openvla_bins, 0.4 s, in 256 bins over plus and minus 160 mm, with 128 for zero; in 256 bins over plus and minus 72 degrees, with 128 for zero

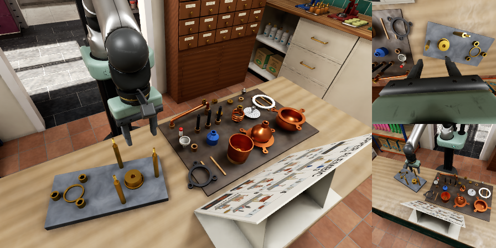R -115 29 532, -3 73 68, -84 35 -42, 58. Base. Camera 588, 4 -72 -69

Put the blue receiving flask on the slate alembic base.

190 100 161 129 122 123 134 128 128 128
